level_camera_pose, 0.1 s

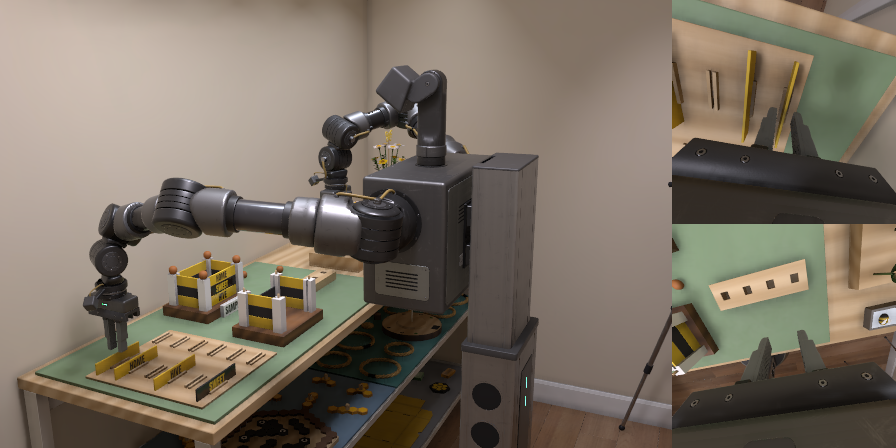R -8 537 2003, 0 100 0, 46 0 89, 37. L -508 666 1499, 0 100 1, -89 -1 46, 21. Base. Camera 727, 0 25 97, 100 2 0
R498634751500600500546500589037 L373666625500600501411499546021 B500500500

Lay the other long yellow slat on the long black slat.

L373671625500600501411499546021
